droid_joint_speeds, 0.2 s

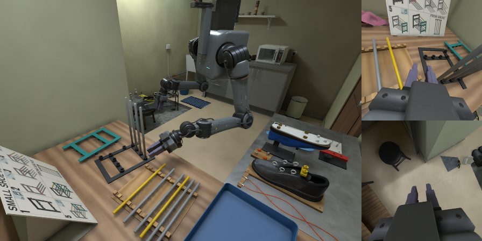R joints -22 8 -9 128 -3 -88 3, 352 -207 45, 30 0 -96, 21 -98 6, 24. L joints -17 12 16 114 -20 -33 28, 514 378 112, 89 3 -45, 9 -99 11, 23. Torso joints 482. Base. Camera 585 985 644, -29 -81 -51, -95 32 3

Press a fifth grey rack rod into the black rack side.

[0.00, 0.00, 0.00, 0.00, 0.00, 0.00, 0.00, 0.74, 0.31, 0.07, 0.04, -0.11, -0.16, -0.82, 0.35, 0.75, 0.000, 0.000, 0.000, 0.00]
